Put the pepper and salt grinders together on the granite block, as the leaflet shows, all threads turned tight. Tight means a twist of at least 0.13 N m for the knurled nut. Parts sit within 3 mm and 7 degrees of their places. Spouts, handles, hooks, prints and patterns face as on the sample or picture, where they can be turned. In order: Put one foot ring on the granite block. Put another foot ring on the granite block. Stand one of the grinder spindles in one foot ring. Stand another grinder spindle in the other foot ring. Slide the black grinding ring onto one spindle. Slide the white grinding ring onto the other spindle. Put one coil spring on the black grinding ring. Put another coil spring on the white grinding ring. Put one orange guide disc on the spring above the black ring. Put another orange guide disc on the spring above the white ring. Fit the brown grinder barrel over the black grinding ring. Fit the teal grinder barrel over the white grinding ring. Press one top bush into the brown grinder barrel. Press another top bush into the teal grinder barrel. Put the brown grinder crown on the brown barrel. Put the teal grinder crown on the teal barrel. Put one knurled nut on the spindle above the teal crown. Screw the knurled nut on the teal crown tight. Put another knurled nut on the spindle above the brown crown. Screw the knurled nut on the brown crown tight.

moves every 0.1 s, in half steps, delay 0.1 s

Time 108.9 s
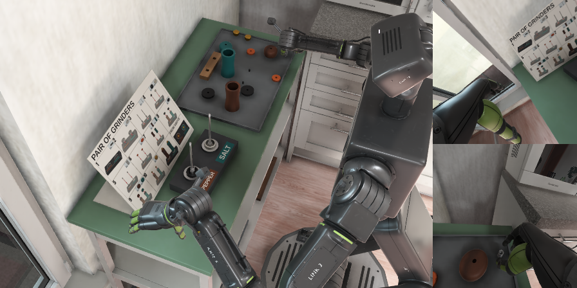C552 R569817621480592533575493565016t515525624i515569625m506543574r490540566l478539559e628767554 L462767392501600500593499463096t515512623i521394624m504394625r487393622l472396602e527756333

R502514500
hold
hold
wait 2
Rt500505500i500495500
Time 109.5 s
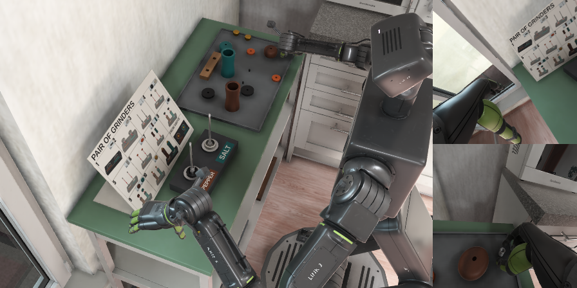C552 R569820621480592533575493565016t515525624i515569625m506543574r490540566l478539559e627768553 L462767392501600500593499463096t515512623i521394624m504394625r487393622l472396602e527756333

R500496498
Rt500505500i500495500
Rt500504500i500495500
R502498498t500504500i500495500
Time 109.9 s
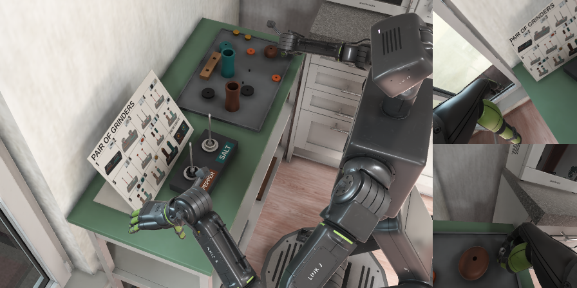C552 R569820621480592533575493565008t515530624i515563626m507543574r490540566l478539559e627768553 L462767392501600500593499463096t515512623i521394624m504394625r487393622l472396602e527756333

Rt500504500i501494500
Rt500505500i501494500
Rt500501500i500498500
Rt501505498i501495498m500500499r500500499l501500499
